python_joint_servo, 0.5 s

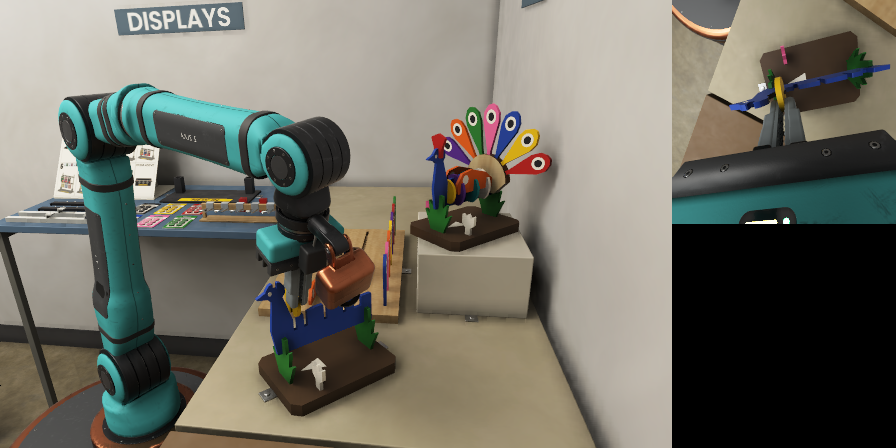R joints 54 3 91 5 99 17, 413 -461 1015, -8 24 -97, 95 32 1, 5. Camera 332 -1068 1351, 22 91 -35, 97 -24 -4
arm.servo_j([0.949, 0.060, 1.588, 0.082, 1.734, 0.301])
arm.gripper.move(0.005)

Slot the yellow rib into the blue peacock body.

arm.servo_j([0.945, 0.062, 1.618, 0.074, 1.706, 0.304])
arm.gripper.move(0.000)
